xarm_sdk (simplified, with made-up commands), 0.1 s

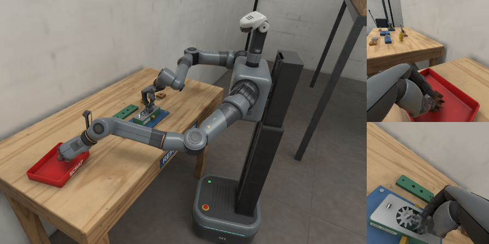R 549 89 970, 0 0 -100, 90 -43 0, 3, tips 17 35 123, 24 54 124, 6 57 125, -14 43 56. L 751 537 952, 54 -28 -79, -45 -89 1, 4, tips 17 -33 123, 24 -53 125, 6 -54 125, -14 -42 57. Camera 180 1165 1634, 13 -82 -56, -98 -20 7
right.set_servo_cartesian([549.0, 89.1, 969.5, 180.0, -0.1, 64.7])
right.set_gripper_position(30)
right.move_thumb(16.6, 35.3, 123.2)
right.move_index(24.1, 53.8, 124.2)
right.move_middle(5.6, 56.7, 124.7)
right.move_ring(-13.6, 43.0, 56.3)
left.set_servo_cartesian([751.0, 536.8, 951.8, 179.6, -37.4, -26.5])
left.set_gripper_position(33)
left.move_thumb(16.7, -33.3, 123.3)
left.move_index(24.0, -53.2, 124.7)
left.move_middle(5.6, -53.9, 125.2)
left.move_ring(-13.5, -42.4, 56.7)

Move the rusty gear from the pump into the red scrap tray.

right.set_servo_cartesian([549.2, 89.2, 966.3, 180.0, -0.1, 64.7])
right.set_gripper_position(0)
right.move_thumb(18.8, 53.8, 116.5)
right.move_index(23.2, 45.6, 120.4)
right.move_middle(5.6, 46.6, 119.6)
right.move_ring(-13.5, 43.1, 56.3)
left.set_servo_cartesian([749.9, 536.5, 947.5, 179.6, -37.5, -26.4])
left.set_gripper_position(0)
left.move_thumb(18.8, -52.2, 116.2)
left.move_index(23.1, -44.0, 121.1)
left.move_middle(5.6, -42.4, 119.3)
left.move_ring(-13.4, -42.1, 56.4)
